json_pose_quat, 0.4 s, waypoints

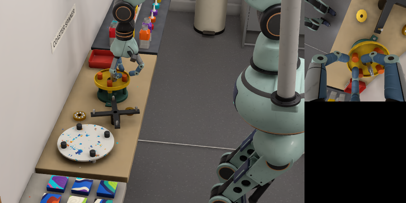R 460 111 891, 1 1 -100, 99 16 1, 31, tips 0 -24 133, 20 12 133, -20 12 132. Base. Camera -41 1542 1840, 22 -79 -57, -96 -28 2
{"arm": {"position": [0.460, 0.111, 0.891], "rotation": [0.001, 0.648, 0.762, 0.005], "gripper": 0.031, "thumb": [0.000, -0.024, 0.133], "index": [0.020, 0.012, 0.133], "middle": [-0.020, 0.012, 0.132]}, "base": [0.000, 0.000, 0.000]}

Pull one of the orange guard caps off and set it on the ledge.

{"arm": {"position": [0.460, 0.110, 0.876], "rotation": [0.003, 0.647, 0.763, 0.006], "thumb": [0.000, -0.023, 0.133], "middle": [-0.020, 0.011, 0.132]}}
